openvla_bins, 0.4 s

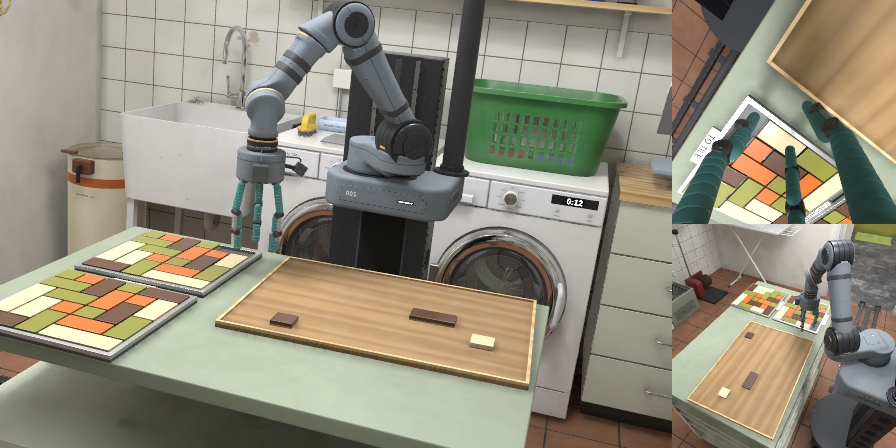R -171 37 1689, -9 96 27, 90 20 -40, 71. Camera 573, 9 -96 -27

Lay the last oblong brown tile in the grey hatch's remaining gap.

189 145 90 126 142 133 142
